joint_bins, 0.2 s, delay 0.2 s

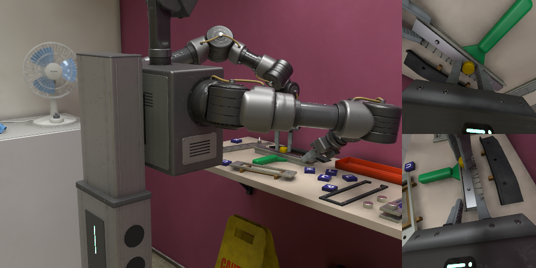R joints 81 42 -87 91 -47 25 -124, 574 -134 31, 1 77 -64, 100 -1 1, 30. L joints 114 -13 -133 71 -50 37 -156, 578 -16 42, 0 0 -100, -45 89 0, 34. Torso joints 657. Base. Camera -714 -1080 468, 63 74 -22, 76 -65 0

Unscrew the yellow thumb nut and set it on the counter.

128 128 128 128 128 128 128 70 128 128 128 128 128 128 128 51 128 128 128 128
